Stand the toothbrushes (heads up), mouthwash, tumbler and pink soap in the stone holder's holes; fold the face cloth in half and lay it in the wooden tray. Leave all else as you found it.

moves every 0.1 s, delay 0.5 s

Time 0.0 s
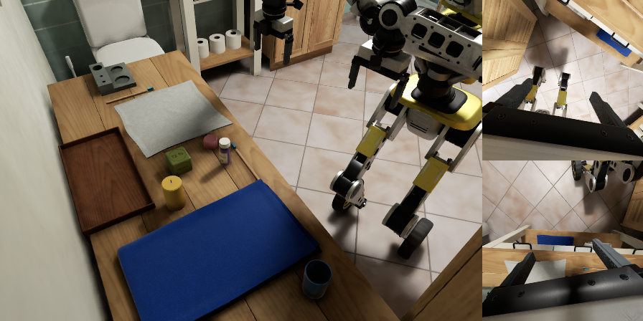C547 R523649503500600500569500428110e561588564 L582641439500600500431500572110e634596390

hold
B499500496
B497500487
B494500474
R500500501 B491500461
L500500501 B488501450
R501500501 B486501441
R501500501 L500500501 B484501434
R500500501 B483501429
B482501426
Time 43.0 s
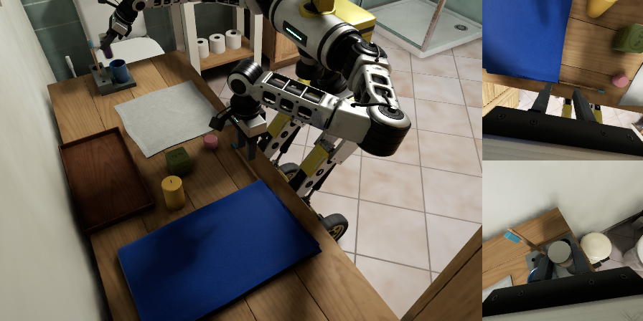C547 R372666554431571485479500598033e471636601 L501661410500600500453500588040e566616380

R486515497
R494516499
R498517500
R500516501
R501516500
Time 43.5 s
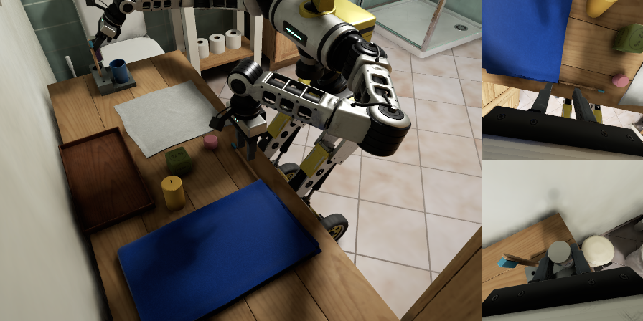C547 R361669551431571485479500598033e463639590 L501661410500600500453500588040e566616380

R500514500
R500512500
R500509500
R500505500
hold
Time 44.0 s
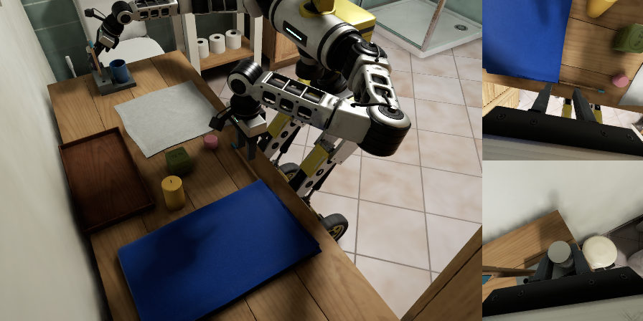C547 R359678551431571485479500598033e463642589 L501661410500600500453500588040e566616380

hold
hold
R500500500500500500517
hold
hold
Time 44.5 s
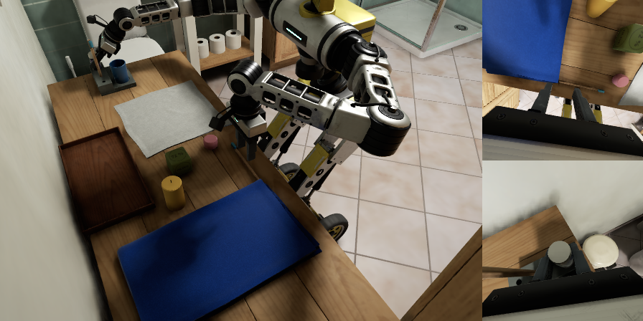C547 R359682551431571485479500598033e463644588 L501661410500600500453500588040e566616380

hold
R505496500
R512488502
R522477505500499499500
R533467507501497498500
R544467501502495497500
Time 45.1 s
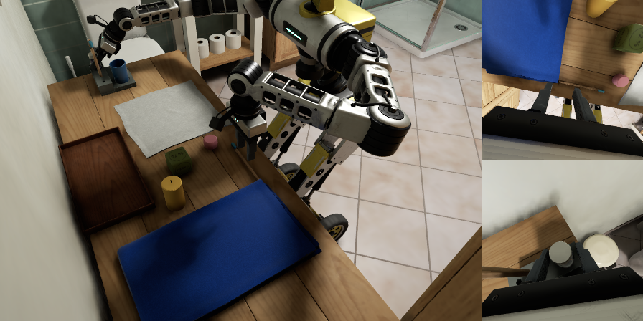C547 R359682551431571485479500598050e463644588 L501661410500600500453500588040e566616380

R552478490504494497500
R554490479504498498493
R553497472503506499500
R552501469502511500491
R551502466502514499500
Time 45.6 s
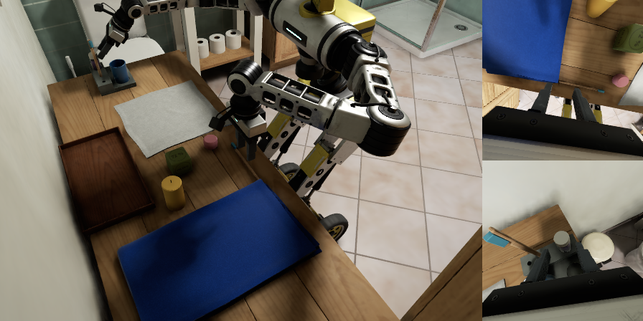C547 R374669552433572484475499597050e471637601 L501661410500600500453500588040e566616380

R550503465501516498497
R549503464501517497500e473516465
R548503463501517495500
R547503462500517494500e470514445
R544504464499516494496e473494448
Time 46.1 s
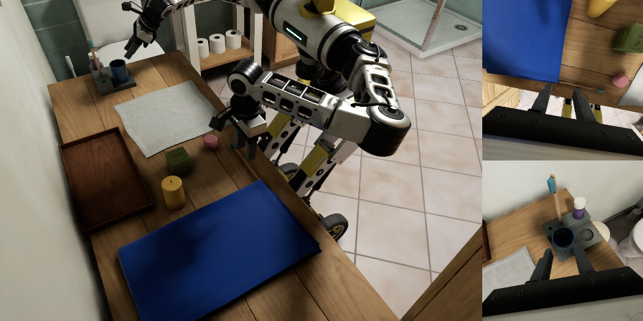C547 R403667537433574496487494599039e473636603 L501661410500600500453500588040e566616380

R538504468499514494500e476470458
R534504471499513494500e481463459
R537504468498515492500e485466454
R543505462497517491500e489473445
R546506457496517490500e495477443 Le500499500
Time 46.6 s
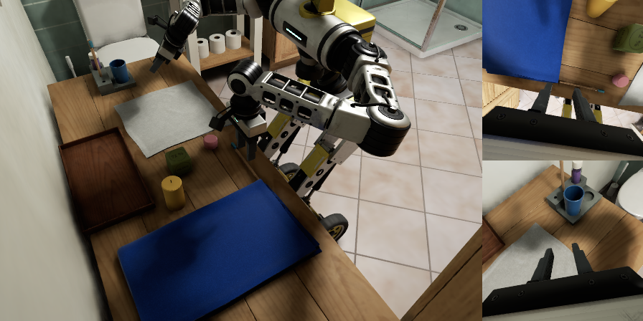C547 R429669517441579515517494598032e458641579 L501661410500600500453500588040e566616380

R547507455494517489500e500474447
R546507454492518488500e505473452
R546507452490518488500e509474456
R545508451489518489500e510487460
R544508450488518489500e509506464
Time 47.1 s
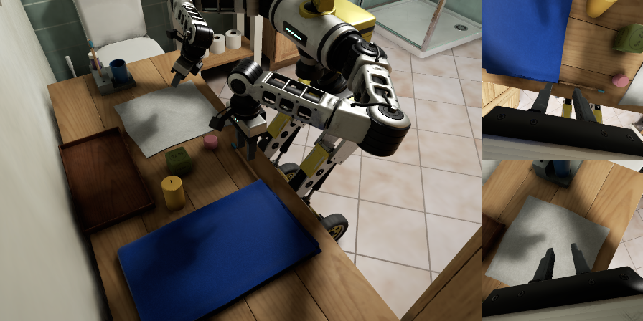C547 R451671498459588526543493590032e451624552 L501661410500600500453500588040e566616380

R543509448486518489500e509514468
R541509448484518490500
R537507453485516492500
R530506461487513493500e507518483
R520504472490509495500e505514489
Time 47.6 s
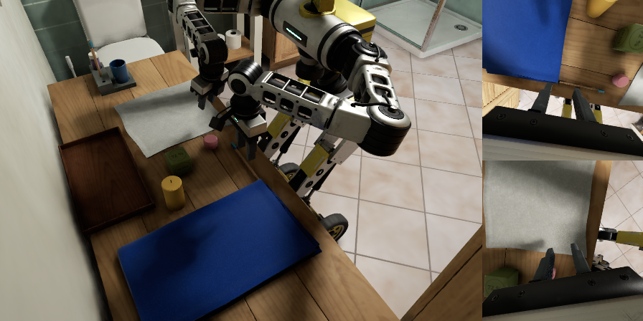C547 R476675472487597519570496571032e455616528 L501661410500600500453500588040e566616380

R511502483493505497500e503507494
R505501492496502499500e501503498
Re500504499
hold
hold
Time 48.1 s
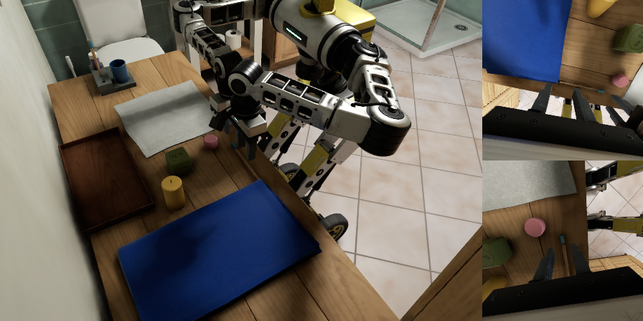C547 R494679449503600496587499549032e460624515 L501661410500600500453500588040e566616380

hold
hold
hold
hold
hold
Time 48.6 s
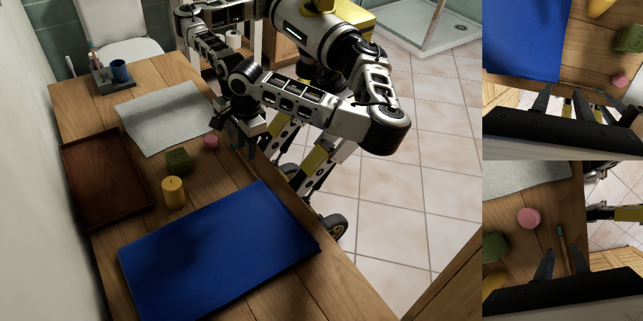C547 R495679447504600494588500548032e460625515 L501661410500600500453500588040e566616380

R504503491495500497500
R509506480489501494500
R514512470483502491500
R518517463478502489500
R516522466480501489500e501531506
R512525475484501492500
R507525485490501496500
R504521493496500498500
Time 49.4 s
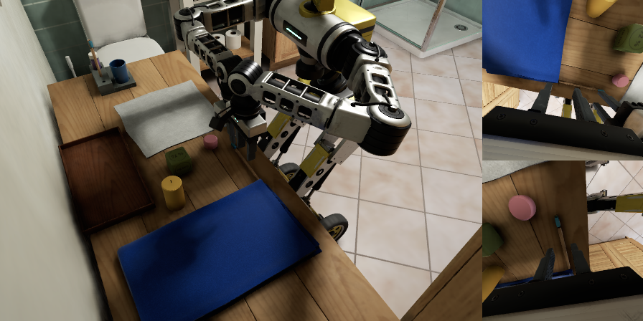C547 R499682439512597479588500547032e460631515 L501661410500600500453500588040e566616380

R501515498
R500508500499500500500
hold
R500503500500500500468
hold
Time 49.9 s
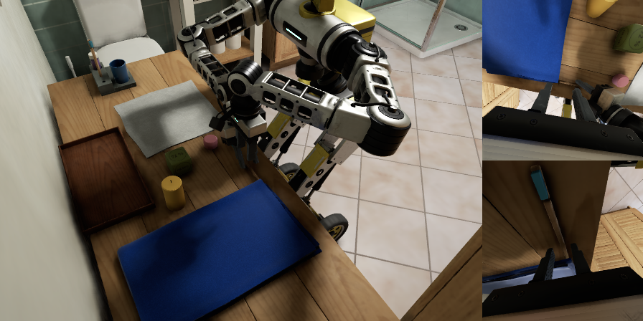C547 R504695428523587456589500546032e462645517 L501661410500600500453500588040e566616380

hold
hold
hold
hold
R499497500 L507500494499500500500
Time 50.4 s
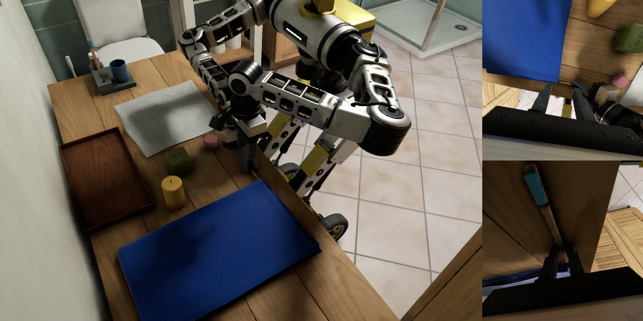C547 R505696428523586455589500546008e462646518 L501661410500600500453500588040e566616380

R499489500 L516500487498500499500
R500477499 L527500476498500499500
R499470501 L535501469497500499500
R494470506502498501500 L535501470499500500500
R485474514503496502500 L528500476502500501500
R471482527505492504500e487481521 L519499484503500500500
R459489538508488507500 L511499492502500500500
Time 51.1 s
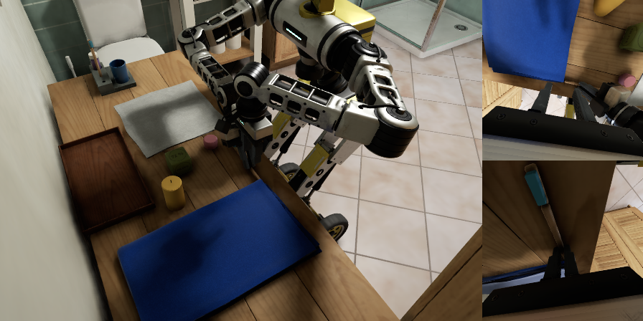C547 R504691427523586455589500546008e461643517 L508661404501600498453503588040e574617379

R452492542509487509500 L504500497
R450494543509487510500 L501500499
R449495543509486511500
R449496543509486511500
R449496543509487512500e494484528
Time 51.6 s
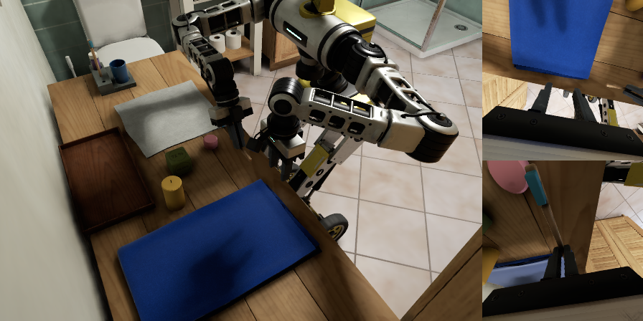C547 R492679439521591465583502556008e456634526 L521661393500600500453500588040e591621380

R447497542509487514500
R446497541509487515500
R446497541509488515500
R446497540509488516500
R446497539509489517500e502489526
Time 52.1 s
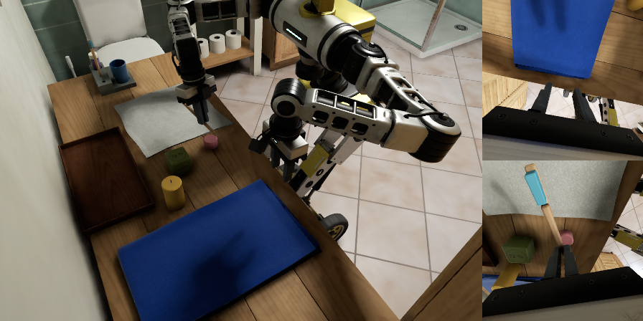C547 R465676462508598484565507576008e451626543 L522661393500600500453500588040e591621380

R445497539508490518500
R444497538508491519500
R444497538509492520500
R445497538509493521500
R445496537508495522500e505497521
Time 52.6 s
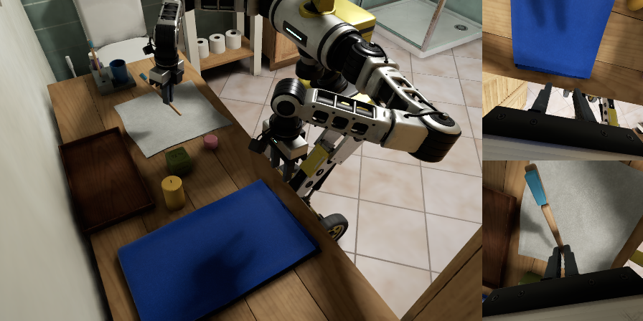C547 R435674485481598499543509590008e451621557 L522661393500600500453500588040e591621380

R445496537509498522500
R446496538509500522500
R448496537509501522500
R455496533508503520500
R464497527506504517500
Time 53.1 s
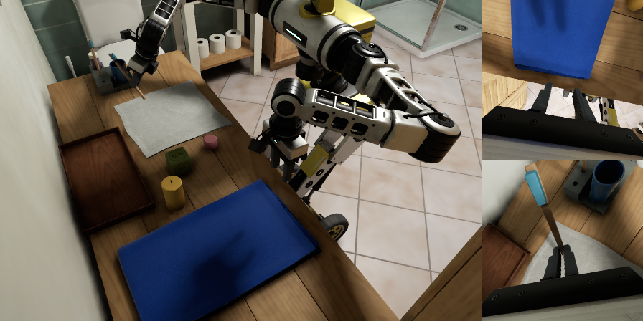C547 R404672506446583510527506596008e453619570 L522661393500600500453500588040e591621380

R475498518504503511500
R486499510503502506500
R494500503501501503500
R499500500
hold
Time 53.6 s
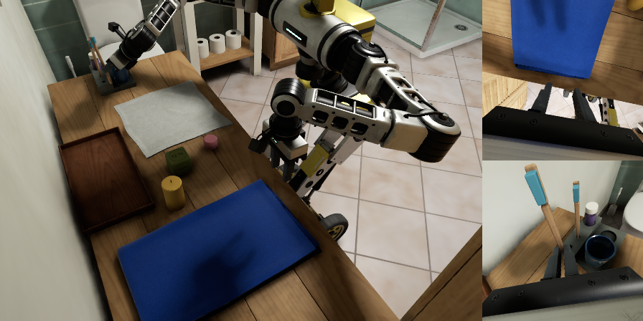C547 R378670525420555524529500596008e455622575 L522661393500600500453500588040e591621380

hold
hold
R500501500
R499504501
R499506501
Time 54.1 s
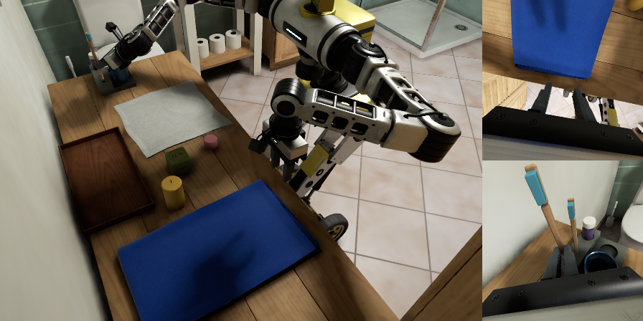C547 R375669528418550526531500595008e454623574 L522661393500600500453500588040e591621380

R500506500
R500505499
R500505500
R500506500
R500506500
R500507500
R500506500
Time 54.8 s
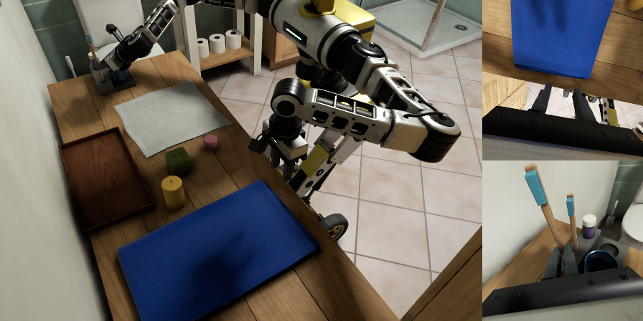C547 R374672528418550526531500595008e454624574 L522661393500600500453500588040e591621380

R500505500
R500505500
R500505500
R500505500
R500506500
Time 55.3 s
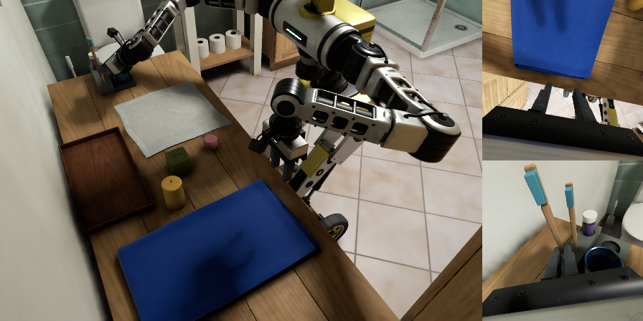C547 R374675528418550527531500595008e454626573 L522661393500600500453500588040e591621380

R500506499
R500505499
R500505500
R500505500e500497500
Re500497499
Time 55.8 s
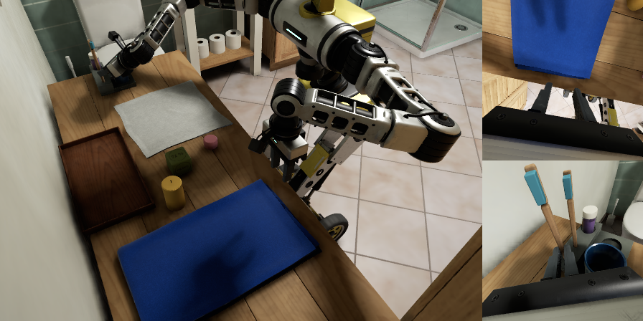C547 R374678528418550526531500595008e454627573 L522661393500600500453500588040e591621380

hold
hold
hold
R500500500500500500512
hold
